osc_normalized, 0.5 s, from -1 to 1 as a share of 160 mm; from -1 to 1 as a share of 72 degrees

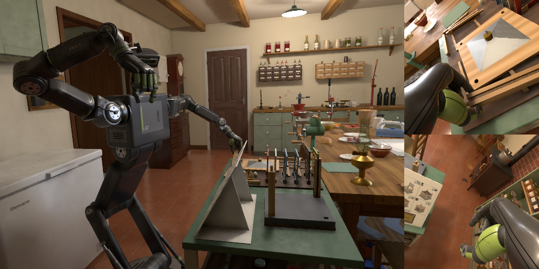R 374 -356 488, 0 0 -100, 100 0 0, 22, tips 15 21 124, 15 72 125, 6 43 74, -10 40 66, -21 39 60. L 263 645 77, 2 -6 -100, -97 -25 0, 10, tips 15 -28 124, 15 -63 125, 7 -44 68, -10 -41 61, -21 -40 55. Base. Camera 940 -1008 514, -49 86 -17, 87 49 -4

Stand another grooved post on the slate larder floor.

[-0.002, -0.002, 0.000, 0.000, 0.000, 0.000, 0.55, 0.000, 0.000, 0.000, 0.000, 0.000, 0.000, 0.000, 0.000, 0.000, 0.000, 0.000, 0.000, 0.000, 0.000, 0.000, 0.083, -0.297, 0.554, 0.001, 0.009, 0.001, 1.00, 0.000, 0.000, 0.000, 0.000, 0.000, 0.000, 0.000, 0.000, 0.000, 0.000, 0.000, 0.000, 0.000, 0.000, 0.000, 0.000, 0.000, 0.000]
